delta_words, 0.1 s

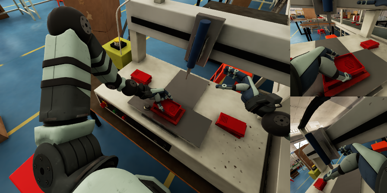R 283 324 345, -81 9 58, 57 -12 81, 81, tips 13 -10 103, 18 89 104, 3 90 105, -11 90 102. L 104 504 352, 59 67 -45, -60 -1 -80, 45, tips 13 0 105, 13 -77 106, 6 -38 52, -8 -36 47. Camera 585, 0 79 62, 100 0 0

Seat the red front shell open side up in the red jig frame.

R right 0 tipaway 0 L right 9 down 8 near 6 tipaway 0 close 15t501482500i501518500m500500500r500500500
